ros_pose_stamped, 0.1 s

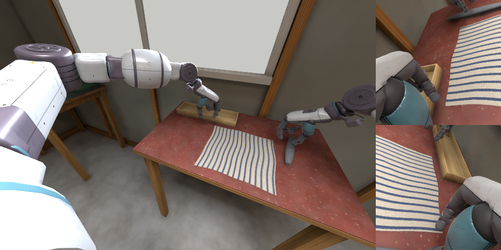R 840 -53 918, 0 0 -100, 24 97 0, 17, tips 22 32 153, 23 84 155, 9 54 92. L 782 317 931, 0 0 -100, -69 72 0, 29, tips 21 -24 153, 22 -92 154, 9 -55 93. Base. Camera 231 51 1313, 65 47 -60, 59 -81 0
right_pose: {position: {x: 0.8396, y: -0.0529, z: 0.9181}, orientation: {x: -0.122, y: -0.993, z: 0.002, w: 0.001}}
right_gripper: {position: 0.0173}
right_thumb: {thumb_x: 0.0216, thumb_y: 0.0315, thumb_z: 0.1533}
right_index: {index_x: 0.0229, index_y: 0.0845, index_z: 0.1551}
right_middle: {middle_x: 0.0087, middle_y: 0.0539, middle_z: 0.0925}
left_pose: {position: {x: 0.7816, y: 0.3173, z: 0.9311}, orientation: {x: 0.374, y: -0.927, z: -0.002, w: 0.001}}
left_gripper: {position: 0.0294}
left_thumb: {thumb_x: 0.0213, thumb_y: -0.0236, thumb_z: 0.1530}
left_index: {index_x: 0.0221, index_y: -0.0924, index_z: 0.1544}
left_middle: {middle_x: 0.0085, middle_y: -0.0545, middle_z: 0.0931}
base: {forward: 0.0000, left: 0.0000, turn_left: 0.000}

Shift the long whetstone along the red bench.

right_pose: {position: {x: 0.8466, y: -0.0649, z: 0.9134}, orientation: {x: -0.075, y: -0.997, z: 0.002, w: 0.001}}
right_gripper: {position: 0.0308}
right_thumb: {thumb_x: 0.0216, thumb_y: 0.0221, thumb_z: 0.1532}
right_index: {index_x: 0.0218, index_y: 0.0940, index_z: 0.1545}
right_middle: {middle_x: 0.0087, middle_y: 0.0539, middle_z: 0.0926}
left_pose: {position: {x: 0.7815, y: 0.3174, z: 0.9312}, orientation: {x: 0.374, y: -0.927, z: -0.002, w: 0.001}}
left_gripper: {position: 0.0293}
left_thumb: {thumb_x: 0.0215, thumb_y: -0.0234, thumb_z: 0.1529}
left_index: {index_x: 0.0220, index_y: -0.0926, index_z: 0.1544}
left_middle: {middle_x: 0.0085, middle_y: -0.0541, middle_z: 0.0931}
base: {forward: 0.0000, left: -0.0001, turn_left: 0.000}
